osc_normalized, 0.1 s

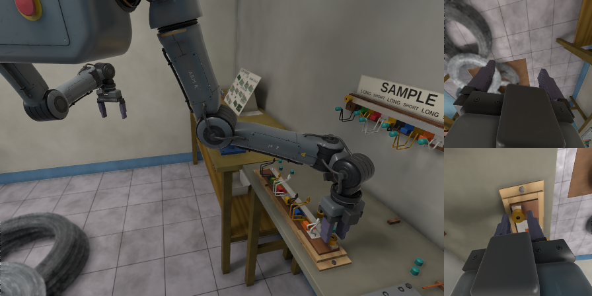R 8 -675 881, 0 0 -100, -37 93 1, 38. L 505 238 1001, 0 0 -100, 0 -100 0, 94. Base. Camera -493 -440 1387, 88 13 -46, 15 -99 0

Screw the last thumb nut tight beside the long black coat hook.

[0.002, 0.001, 0.003, 0.000, 0.008, 0.349, 0.19, 0.000, 0.000, 0.000, 0.000, 0.000, 0.000, -1.00, 0.000, 0.000, 0.000]
